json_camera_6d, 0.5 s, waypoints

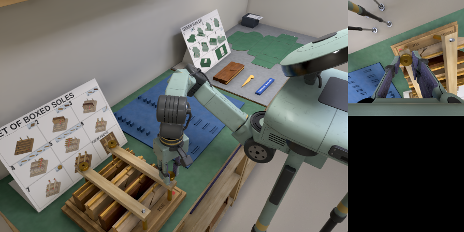R -12 173 802, -3 77 64, -83 34 -44, 28. Base. Camera 831, 3 -77 -64
{"arm": {"position": [-0.012, 0.173, 0.802], "rotation": [0.558, 0.543, -0.627, -0.829, 0.338, -0.445], "gripper": 0.028}, "base": [0.000, 0.000, 0.000]}

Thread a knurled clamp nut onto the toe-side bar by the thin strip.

{"arm": {"position": [-0.011, 0.178, 0.807], "rotation": [0.557, 0.543, -0.628, -0.830, 0.338, -0.444], "gripper": 0.019}, "base": [-0.001, 0.000, 0.000]}
